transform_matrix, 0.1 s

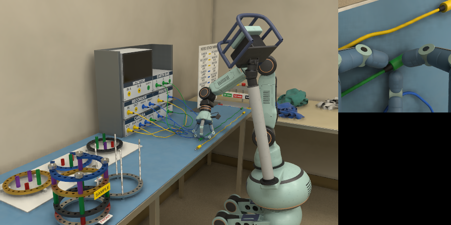R 257 199 7, -15 56 -81, 74 61 29, 20, tips 0 -17 132, 16 9 133, -15 11 132. Base. Camera -363 1648 606, 47 -84 -28, -87 -49 0
matrix: -0.655 0.741 -0.148 0.257 0.559 0.607 0.564 0.199 0.508 0.287 -0.812 0.007; gripper: 0.020; thumb: 0.000 -0.017 0.132; index: 0.016 0.009 0.133; middle: -0.015 0.011 0.132
base: 0.000 0.000 0.000

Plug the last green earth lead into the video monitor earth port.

matrix: -0.656 0.739 -0.150 0.257 0.557 0.609 0.565 0.199 0.509 0.287 -0.811 0.004; thumb: 0.000 -0.018 0.133; middle: -0.016 0.009 0.133
